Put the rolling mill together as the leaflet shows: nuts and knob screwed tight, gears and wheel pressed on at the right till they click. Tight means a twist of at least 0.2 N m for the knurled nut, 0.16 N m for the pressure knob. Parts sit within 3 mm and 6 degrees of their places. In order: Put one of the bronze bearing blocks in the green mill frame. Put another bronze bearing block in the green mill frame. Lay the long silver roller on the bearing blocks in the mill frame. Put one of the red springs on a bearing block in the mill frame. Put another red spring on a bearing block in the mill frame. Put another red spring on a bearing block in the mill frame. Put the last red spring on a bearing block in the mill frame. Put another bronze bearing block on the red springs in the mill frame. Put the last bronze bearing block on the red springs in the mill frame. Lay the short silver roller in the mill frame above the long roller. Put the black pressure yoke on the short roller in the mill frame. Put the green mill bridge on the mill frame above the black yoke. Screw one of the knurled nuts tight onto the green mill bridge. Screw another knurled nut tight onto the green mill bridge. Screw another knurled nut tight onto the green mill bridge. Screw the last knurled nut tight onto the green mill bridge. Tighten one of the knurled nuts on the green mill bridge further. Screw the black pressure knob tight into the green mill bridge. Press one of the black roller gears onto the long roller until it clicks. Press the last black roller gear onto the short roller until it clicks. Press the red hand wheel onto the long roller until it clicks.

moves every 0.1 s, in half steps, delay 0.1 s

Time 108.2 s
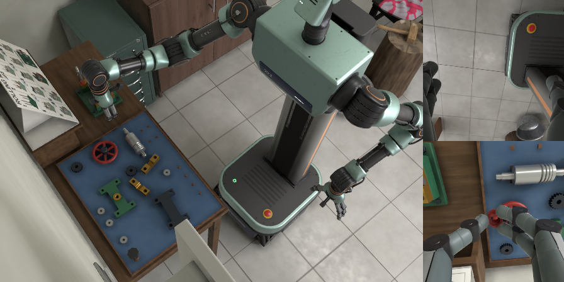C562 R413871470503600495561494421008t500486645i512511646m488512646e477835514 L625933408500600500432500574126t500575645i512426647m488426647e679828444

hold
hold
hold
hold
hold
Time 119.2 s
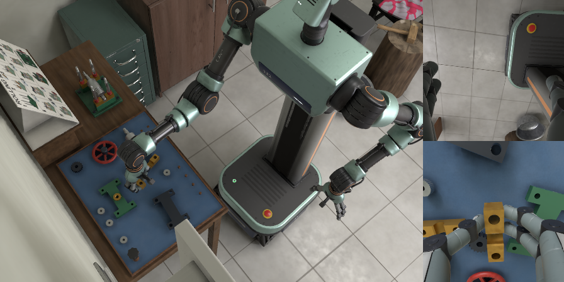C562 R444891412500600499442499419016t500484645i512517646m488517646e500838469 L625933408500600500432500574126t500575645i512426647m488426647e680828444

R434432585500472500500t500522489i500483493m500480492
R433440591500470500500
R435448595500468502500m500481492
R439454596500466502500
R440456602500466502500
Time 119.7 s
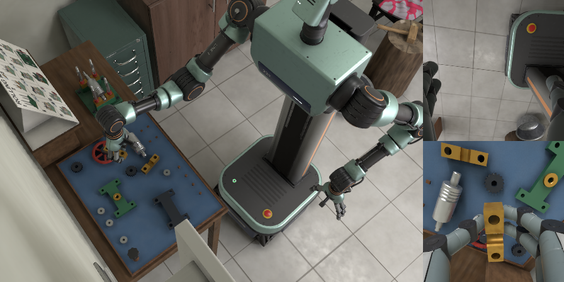C562 R427875435499600498466498406015t500484645i512516646m488517646e489838482 L625933408500600500432500574126t500575645i512426647m488426647e680828444

R440458604500466502500
R444464606500466502500
R446464607500466502500
R447466609500466502500
R449468613502466502500
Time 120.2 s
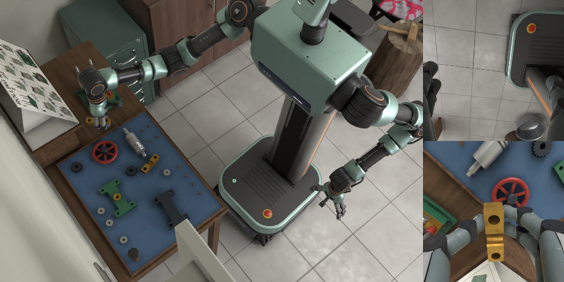C562 R410865466498600497501497400015t500484645i512516646m488517646e474832507 L625933409500600500432500574126t500575645i512426647m488426647e680828444

R455472614502466502500
R457472616500464502500
R459474616500464504500
R461476616500464504500
R465480617500464504500
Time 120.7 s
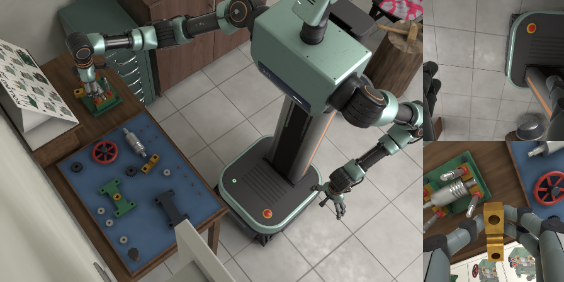C562 R399859493497600496530497405015t500484645i512516646m488517646e470824525 L625933409500600500432500574126t500575645i512426647m488426647e680828444

R469482617502466504500
R472486620502466504500
R479494614500468502500
R486506589500474502500
R493514558502484502500
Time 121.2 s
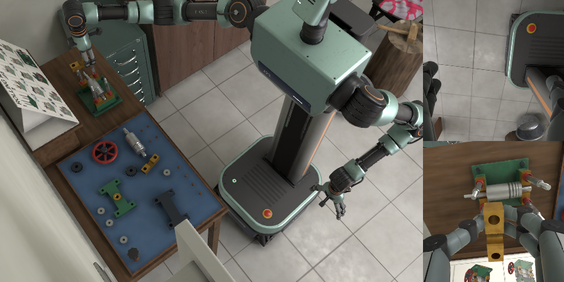C562 R390858526497600495559498419015t500484645i512516646m488517646e469812544 L625933409500600500432500574126t500575645i512426647m488426647e680828444

R499510526502492502500
hold
hold
hold
hold
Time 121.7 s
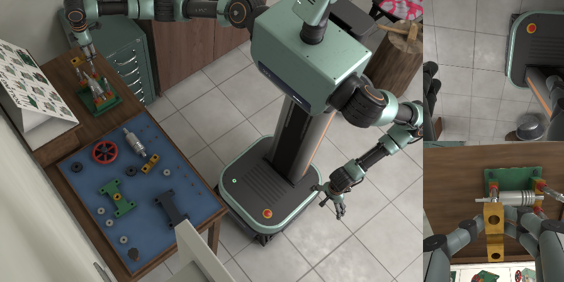C562 R390860529496600496562499422015t500484645i512516646m488517646e469812545 L625933409500600500432500574126t500575645i512426647m488426647e680828444

hold
R504496496
hold
R504494496
hold
hold
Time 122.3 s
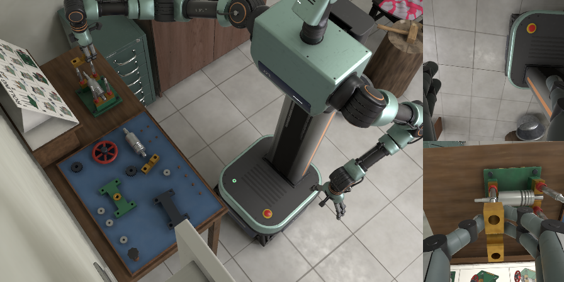C562 R390860529496600496562499421015t500484645i512516646m488517646e470812545 L625933409500600500432500574126t500575645i512426647m488426647e680828444

hold
R500498500496498502500
R500502500494498501500
R500510500
R502514500498500500500
R502518498
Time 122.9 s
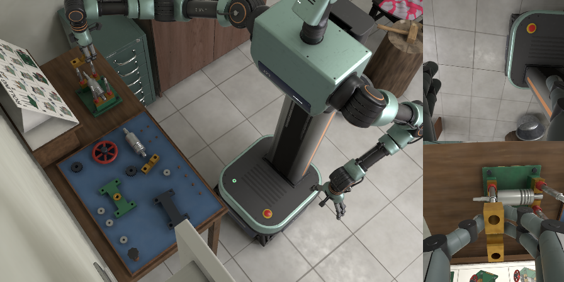C562 R389861529496600493562497422015t500484645i512516646m488517646e470812545 L625933409500600500432500574126t500575645i512426647m488426647e680828444

R504520500
R504528500
R502536500
R502544498
R502546498
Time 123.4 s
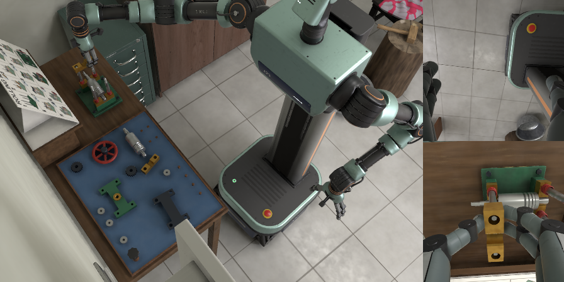C562 R389871529497600493562496422015t500484645i512516646m488517646e470816543 L625933409500600500432500574126t500575645i512426647m488426647e680828444

R504550498
R504552498
R502542498
R502526498
R502508498
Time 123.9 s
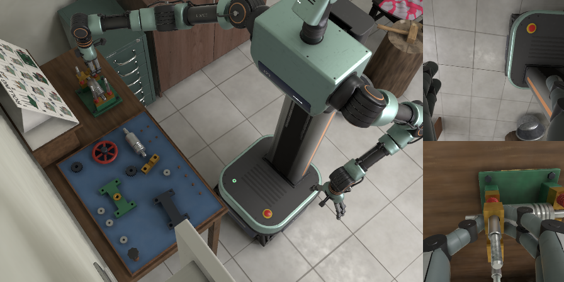C562 R389883528497600493562496422015t500484645i512516646m488517646e471819539 L625933409500600500432500574126t500575645i512426647m488426647e680828444

hold
hold
R504498500t500511495i500492497m500490496
Rt500501500i500499500m500499500
Rt500499500i500501500m500502500
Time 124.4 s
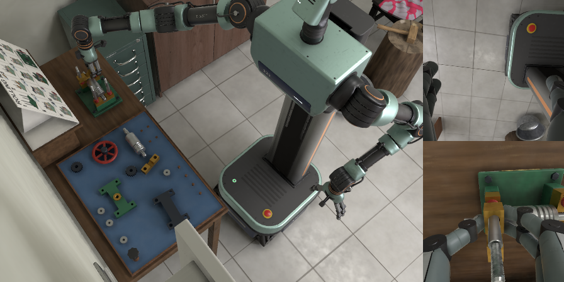C562 R389885528496600493563497422016t500483645i512516646m488517646e471819539 L625933409500600500432500574126t500575645i512426647m488426647e680828444

R502498500t500498500i500503500m500503500
Rt500497500i500504500m500504500
Rt500495500i500506500m500505500
Rt500494500
Rt500496500
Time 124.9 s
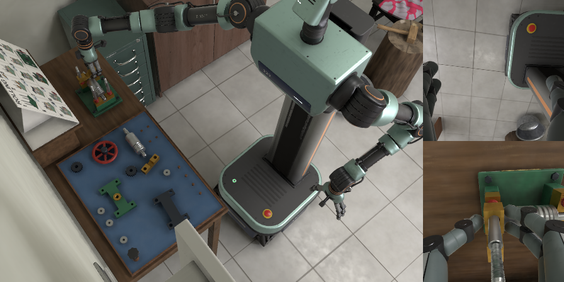C562 R389885528496600493563496422028t500477645i512522646m488523647e471819539 L625933409500600500432500574126t500575645i512426647m488426647e680828444

hold
hold
R502488500
R502470500
R502444500
R502416500
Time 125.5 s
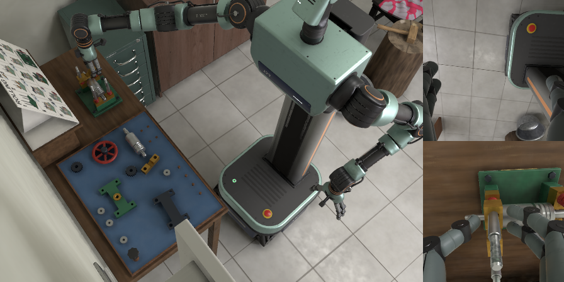C562 R389881528496600493563497422031t500475645i512524646m488524647e471819540 L625933409500600500432500574126t500575645i512426647m488426647e680828444

R504402498500502500500t500498501i500502501m500502500
R504394496500504500500
R514406479498516502500t500498500
R529426455496538504500
R544456434494556503500
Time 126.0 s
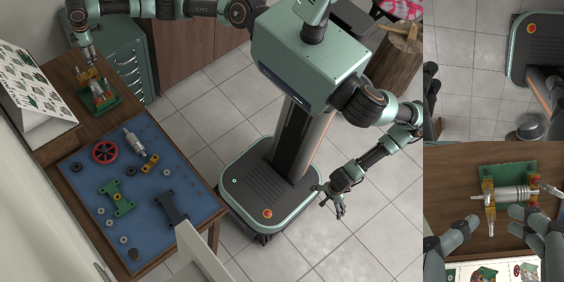C562 R392856524493599492551497414035t500473646i512525647m488526647e471811549 L625933409500600500432500574126t500575645i512426647m488426647e680828444

R553482421492566501500
R556500416492570501500
R556514412490574499500
R559524406488580499500
R561530402488582497500
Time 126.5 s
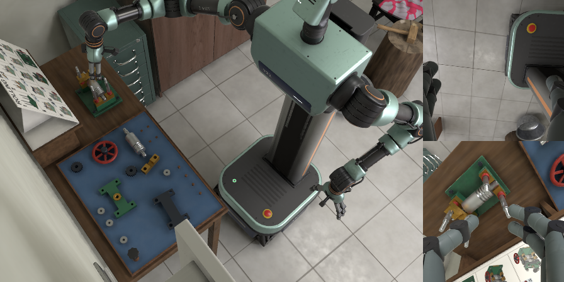C562 R406856501487599492488490401035t500473645i512525647m488526647e476816552 L625933409500600500432500574126t500575645i512426647m488426647e680828444

R564536399489586495500
R564540395489588495500
R564544397489586493500
R562544400489584493500
R562546400491584491500
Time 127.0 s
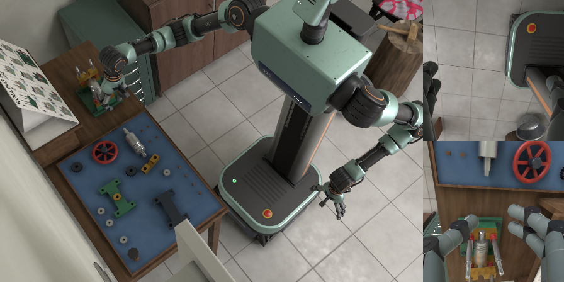C562 R423868474486599493421485440035t500473645i512525647m488526647e483839531 L625933408500600500432500574126t500575645i512426647m488426647e679828444

R562550400493584491500
R562552400493584489500
R561554402495584489500
R559552404497582488500
R559552408497580488500
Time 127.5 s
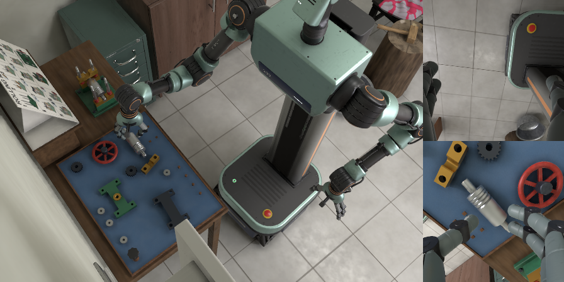C562 R437880451491600496400491505035t500473645i512525647m488526647e496850506 L625933408500600500432500574126t500575645i512426647m488426647e679828444

R557554410499576488500
R544544429501562490500
R532530451501544492500
R517514476500524496500
R507504493
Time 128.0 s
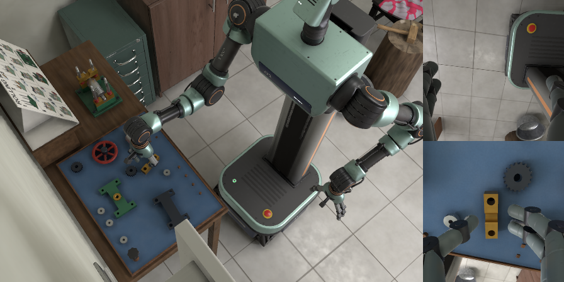C562 R449892431500600500419500558035t500473645i512525647m488526647e506850484 L625933408500600500432500574126t500575645i512426647m488426647e680828444

hold
hold
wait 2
R500500504
R497500506
hold
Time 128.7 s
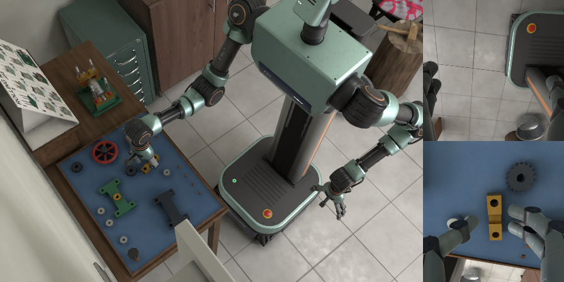C562 R449892431500600500419500559035t500473645i512525647m488526647e506850484 L625933408500600500432500574126t500575645i512426647m488426647e680828444

hold
R502500500
R502516498
R502532498500502500500
R500542500
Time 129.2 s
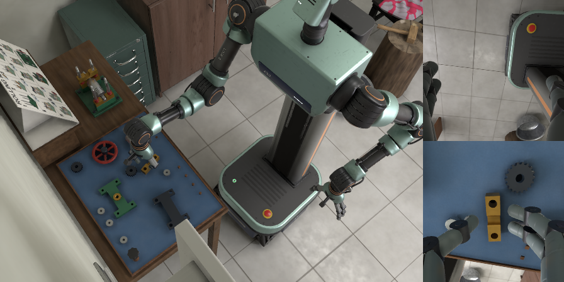C562 R449894431500600500419500558035t500473645i512525647m488526647e506850484 L625933408500600500432500574126t500575645i512426647m488426647e680828444

R500542500
R502534502
R502524502
R502512502
hold
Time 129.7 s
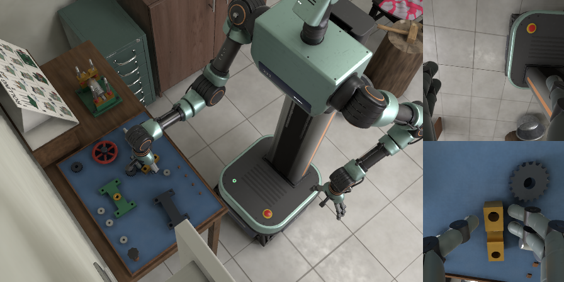C562 R449904431500600500419500559035t500473645i512525647m488526647e507850485 L625933408500600500432500574126t500575645i512426647m488426647e680828444

hold
Rt500504500i500495500m500495500
Rt500512500i500488500m500488500
Rm500488500
Rt500503499i500496499m500497499
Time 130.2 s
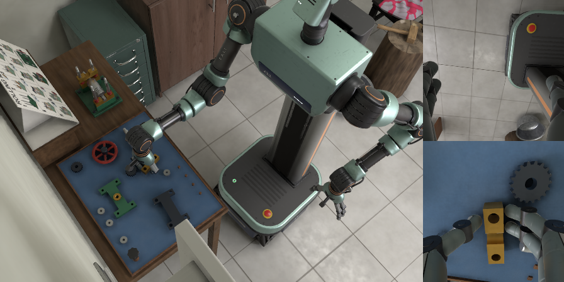C562 R449904431500600500419500559022t500480645i512519647m488519647e507850485 L625933408500600500432500574126t500575645i512426647m488426647e680828444

Rt500510495i500491496m500492496
Rt500518491i500485493m500485493
Rt500523489i500483492m500482492
Rt500523489i500482493m500482493
Ri500482493m500481493
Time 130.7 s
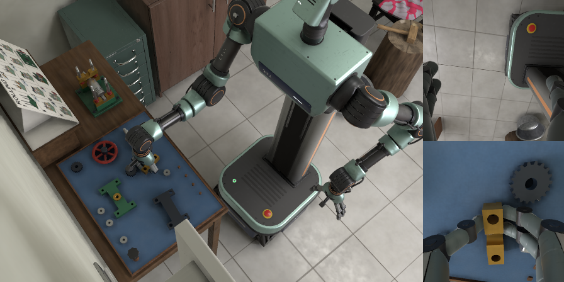C562 R449905431500600500419500559016t500483644i512515646m488516646e507850485 L625933408500600500432500574126t500575645i512426647m488426647e680828444

hold
hold
R500480502
R498460504
R490432515498502502500
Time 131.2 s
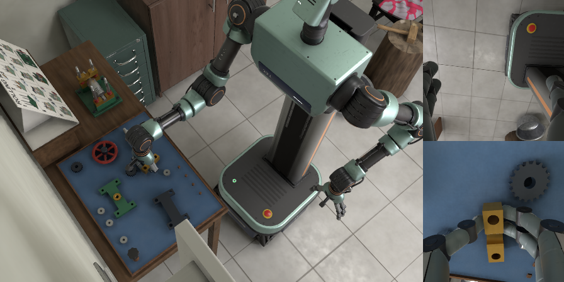C562 R449902431500600500419500559016t500483644i512515646m488516646e507850485 L625933408500600500432500574126t500575645i512426647m488426647e680828444

R478412534497504506500
R459408560497506510500
R445422580497508510500
R433434595497512508500
R428442599497512506500
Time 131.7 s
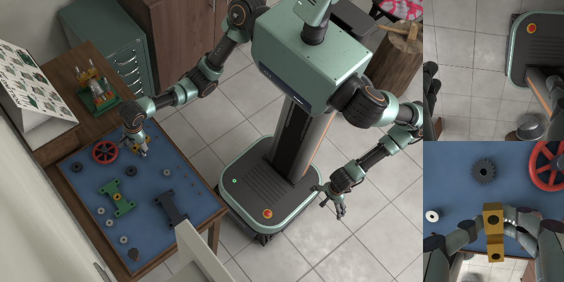C562 R437880447492600497424496565015t500483644i512515646m488516646e497849499 L625933408500600500432500574126t500575645i512426647m488426647e680828444

R431450597498512504500
R431450597498512502500
R428450599500512498500
R428450599502512496500
R426450600503512492500
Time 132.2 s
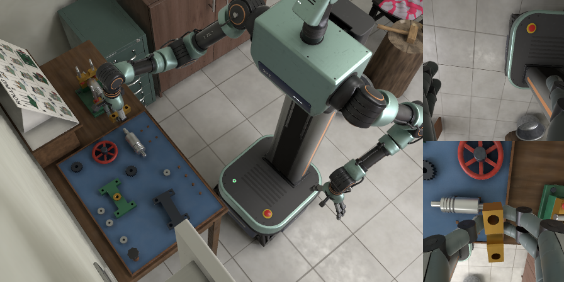C562 R417868473492600497431497573015t500483644i512515646m488516646e480837522 L625933409500600500432500574126t500575645i512426647m488426647e680828444

R428452599505510491500
R431454597507510489500
R433460591508512487500
R452480567505510489500m500480491
R471498541505506493500
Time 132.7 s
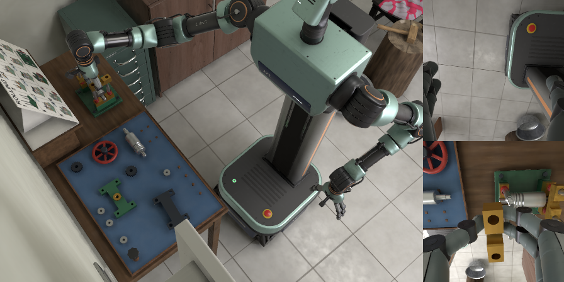C562 R400858496502600501438500579015t500483644i512515646m488516646e470824526 L625933409500600500432500574126t500575645i512426647m488426647e680828444

R488504521504502496500
hold
hold
hold
hold
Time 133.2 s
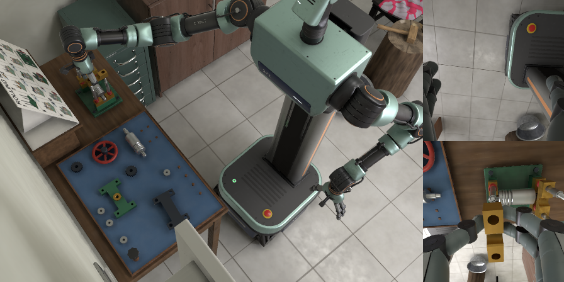C562 R397859500505600503440500580015t500483644i512515646m488516646e467820524 L625933409500600500432500574126t500575645i512426647m488426647e680828444

hold
R504496498
R504494496
hold
hold
hold
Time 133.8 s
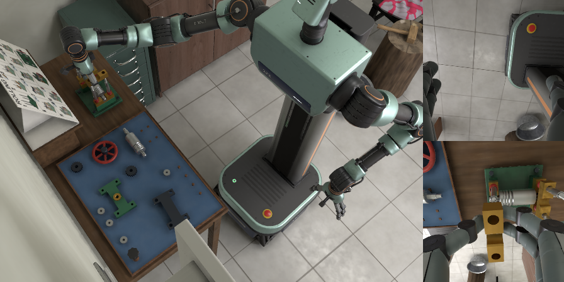C562 R397859499505600503440500580015t500483644i512515646m488516646e467820524 L625933409500600500432500574126t500575645i512426647m488426647e680828444

R502500500502498500500
R502504500506498501500
R502510500
R504514500
R504518502
R504520502
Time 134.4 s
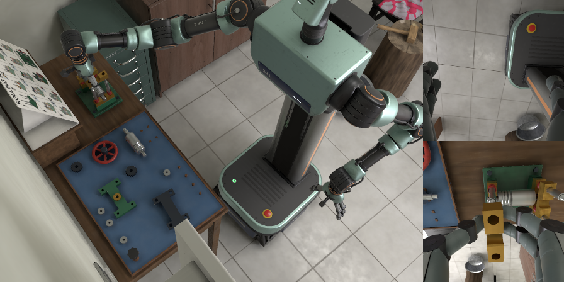C562 R397862499504600506439498579015t500483644i512515646m488516646e468821523 L625933408500600500432500574126t500575645i512426647m488426647e680828444

R504530500
R504538498
R502542498
R502546500500500502500
R504552500
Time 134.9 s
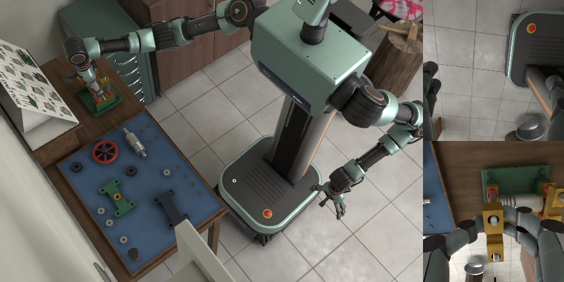C562 R397873499504600506439498579015t500483644i512515646m488516646e470825522 L625933409500600500432500574126t500575645i512426647m488426647e680828444

R504554500
R504540500
R504526500
R504510500
hold
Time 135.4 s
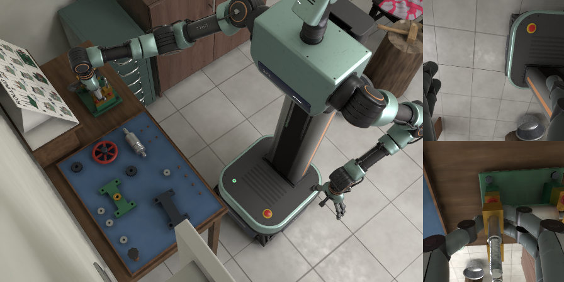C562 R397885499504600505439498579015t500483644i512515646m488516646e471827521 L625933409500600500432500574126t500575645i512426647m488426647e680828444

hold
Rt500512496i500491497m500489496
Rt500499500i500499500m500499500
Rt500498500i500501500m500501500
Rt500497500i500502500m500503500
Rt500497500i500503500m500503500
R502498500t500495500i500506500m500506500
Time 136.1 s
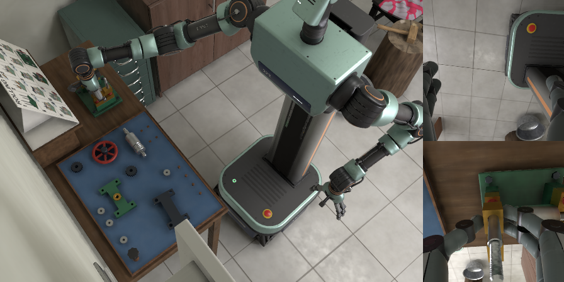C562 R397885499504600506439498579020t500481644i512517646m488518647e471827521 L625933409500600500432500574126t500575645i512426647m488426647e680828444

R502498500i500507500
Rt500497501i500504500m500503500
hold
hold
R502488500
R502470500
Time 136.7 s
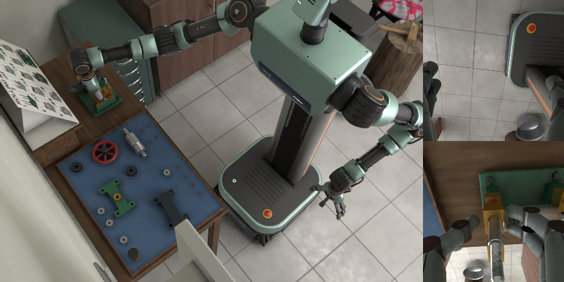C562 R397885499504600506439498579031t500475645i512524646m488524647e471827520 L625933409500600500432500574126t500575645i512426647m488426647e680828444

R502442502
R502414502
R504402498500498500500t500492500i500508500m500508500
R506404497500496502500t500490500i500510500m500510500
R518428482495482506500
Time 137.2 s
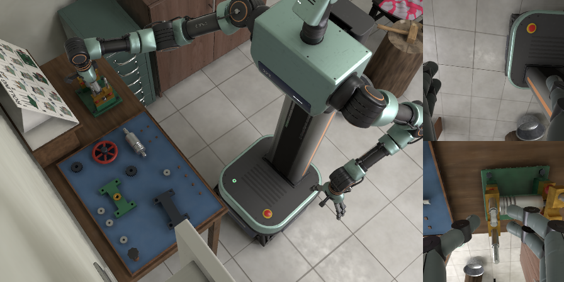C562 R398866499503600506438497578038t500472646i512527647m488527647e469823524 L625933409500600500432500574126t500575645i512426647m488426647e680828444

R539458462492458513500
R561490441494434517500
R579516422496416520500
R584538415498408516500
R584552413501408512500
